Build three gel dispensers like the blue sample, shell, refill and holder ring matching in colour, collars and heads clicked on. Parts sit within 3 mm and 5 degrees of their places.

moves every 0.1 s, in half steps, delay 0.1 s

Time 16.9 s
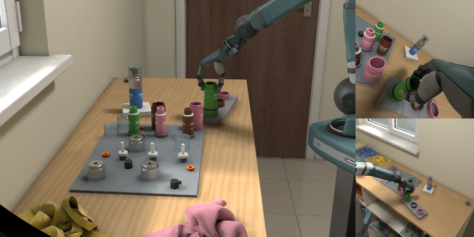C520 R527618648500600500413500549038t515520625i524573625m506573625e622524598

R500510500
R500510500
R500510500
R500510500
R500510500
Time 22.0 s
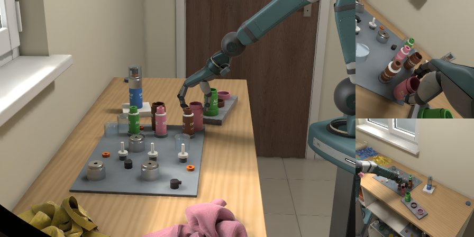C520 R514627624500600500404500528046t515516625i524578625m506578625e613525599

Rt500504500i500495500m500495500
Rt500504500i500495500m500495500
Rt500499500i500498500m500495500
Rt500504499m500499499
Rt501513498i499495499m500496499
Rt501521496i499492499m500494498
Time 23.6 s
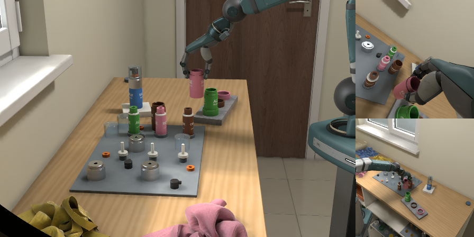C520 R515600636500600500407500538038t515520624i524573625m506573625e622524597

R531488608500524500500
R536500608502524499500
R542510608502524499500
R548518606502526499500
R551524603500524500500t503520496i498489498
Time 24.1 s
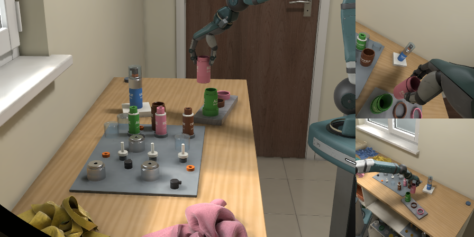C520 R524598662500600500418500557038t515520624i524573625m506573625e620524601

R555530601502524499500
R558536593502522499500
R559542586503522501500
R555548575502520499500
R545550560502516499500
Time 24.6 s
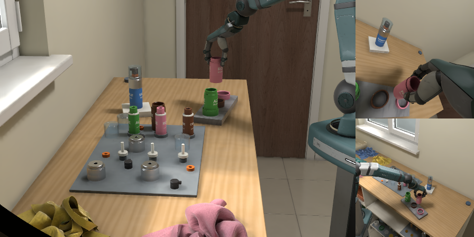C520 R536607684500600500431500572038t516520624i524573625m506572625e617525607

R533546541502510499500
R519538521
R510526509
R504512505
R503504501
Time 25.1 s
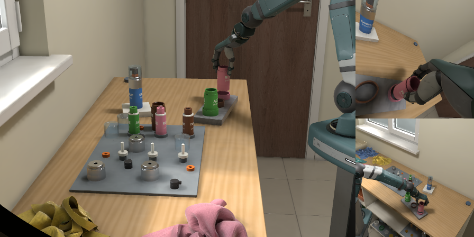C520 R542616691500600500435500576038t516520624i524573625m506572625e615526610

hold
hold
R500500500
R497504499
R497506497
R494506496t500520495
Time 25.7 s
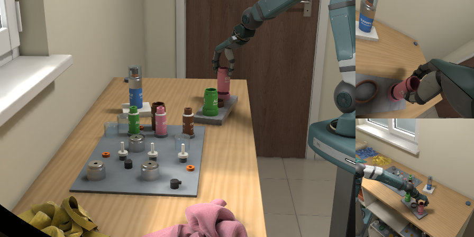C520 R542617691500600500435500576038t516520624i524573625m506572625e615526611

R497506497
R497508499500500500500
R499510498
R500510500
R500510500
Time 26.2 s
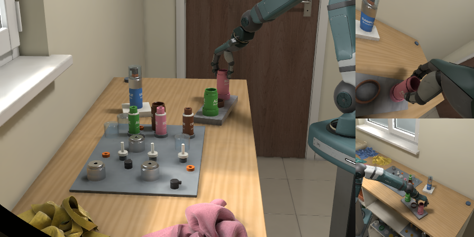C520 R541619691500600500435500576038t515520624i524573625m506573625e614527611

R500510500
R500510500
R500508500
R500508500
R500510500
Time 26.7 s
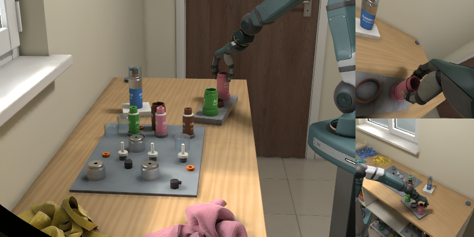C520 R541622691500600500435500576038t515520624i524573625m506573625e613527612

R500510500
R500510500t502520496
R499508498
hold
hold
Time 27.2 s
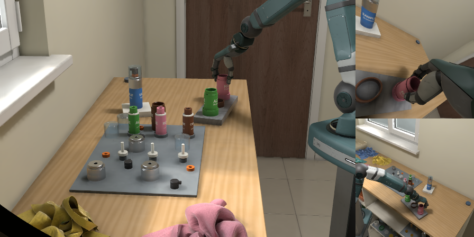C520 R541624691500600500435500576039t515519624i524574625m506573625e613527613

hold
Rt501510498i499495499m500495499
Rt500500499i500499500m500499500
Rt500498500i500502500m500502500
Rt500496500i500504500m500504500
Rt500495500i500506500m500506500
Rt500496500i500505500m500506500
Rt500498500i500502500m500503500
hold
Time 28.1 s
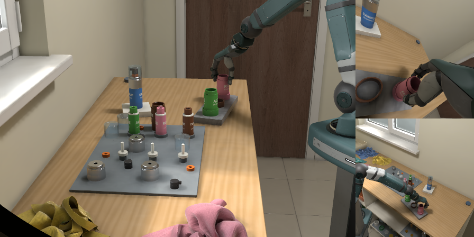C520 R541624691500600500435500576051t515513624i524580625m506580625e613527613

R500488500t500497500i500503500m500503500
R500466500
R497448499500498500500
R491440493
R471442481500492500500
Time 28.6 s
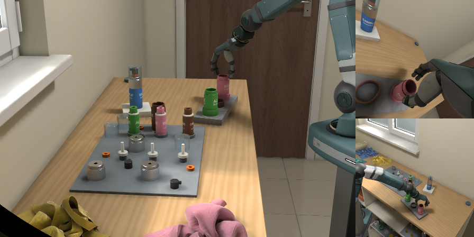C520 R540615690500600500434500575056t515511624i524582625m506582625e615526610

R446452465500486500500
R424464448500480500500
R412474435500478500500
R410482428500476500500
R409488422500476500500
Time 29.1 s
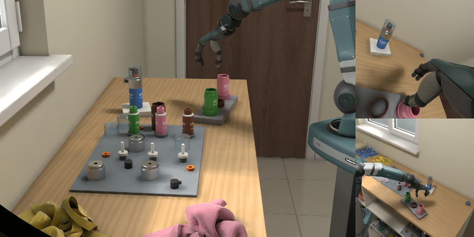C520 R523606678500600501423500563056t515511624i524582625m506582625e612526608

R412494416498476501500
R416498411498476501500
R418502405498476501500
R424506403500476500500
R427508402501476502500
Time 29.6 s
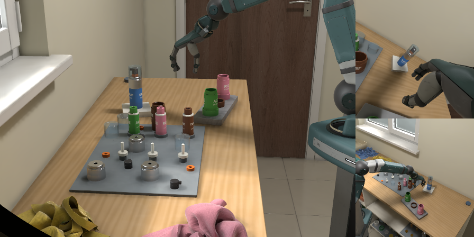C520 R502605656501600500411501546056t515511624i524582625m506582625e605528607

R432512398499478503500
R436516396498478501500
R442522396498478501500
R451526403500480500500
R461532416498484501500
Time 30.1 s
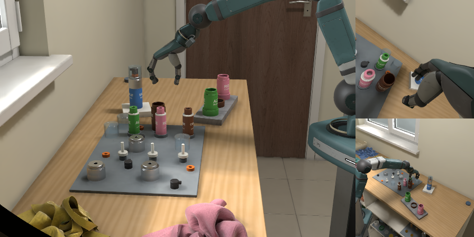C520 R487610632501600500404501528056t515511624i524582625m506582625e597530604

R474534439499488503500
R486536465
R496526484
R498514494
hold
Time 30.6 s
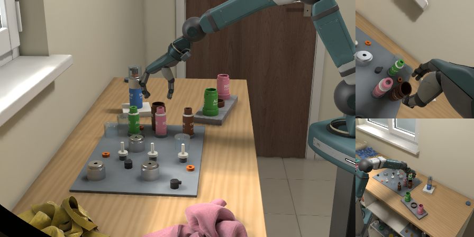C520 R484617624500600500403500523056t515511624i524582625m506582625e593532603

hold
hold
R500514500
R500530500
R500540500
R500540500
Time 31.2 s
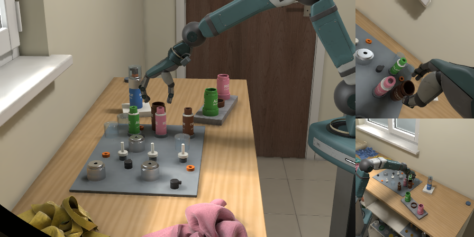C520 R484622624500600500403500523056t515511624i524582625m506582625e591533603

R500534500
R500528500
R500514500
hold
hold
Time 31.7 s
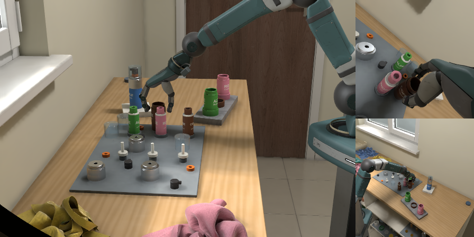C520 R484628624500600500403500523056t515511624i524582625m506582625e589534604

Rt501506500i500495500m500495500
hold
Ri500495500m500495500
Rt500504500i500495500m500495500
Rt500504500i500495500m500495500
Ri500495500m500495500
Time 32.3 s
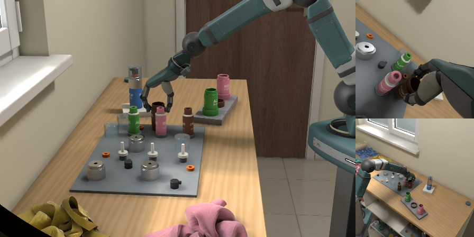C520 R484627624500600500403500523042t515517624i524575625m506575625e589534604

Rt500499500i500495500m500495500
Rt500504500i500499500m500499500
Rt501512498i499496499m500496499
Rt501521496i499494499m500494498
R500496500t501520496i499492498m500492497
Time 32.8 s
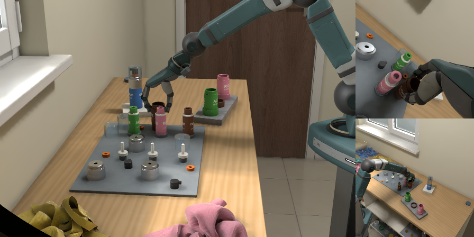C520 R484627624500600500403500523039t516519624i524573625m506573625e589534604

R501478502t501520496i499489498m500490497
R505454507
R515430522500504500500
R529418540499508498500
R546422562499514498500
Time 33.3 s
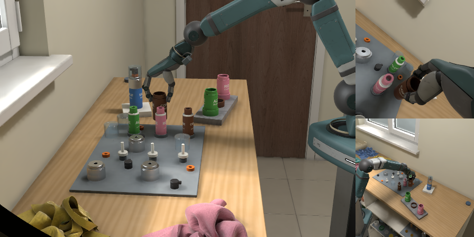C520 R487615628500600500403500525038t515519624i524573625m506573625e595531603

R557434574500518500500
R569450583500520500500
R576462584500520500500
R583472586500522500500
R587480584499522498500
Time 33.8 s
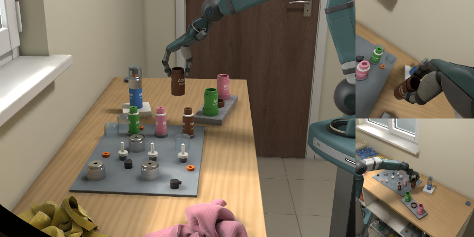C520 R504603647499600500409499542038t515519624i524573625m506573625e609526603

R591492580499524498500
R594504577500524500500
R597518572502524499500
R596534564501522497500
R577550547501518497500
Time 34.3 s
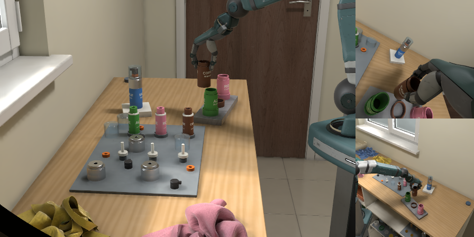C520 R526605664499600500420500560038t515519624i524573625m506573625e620524601

R554558533501512497500
R529554519
R514542509
R506524504500502500500
hold
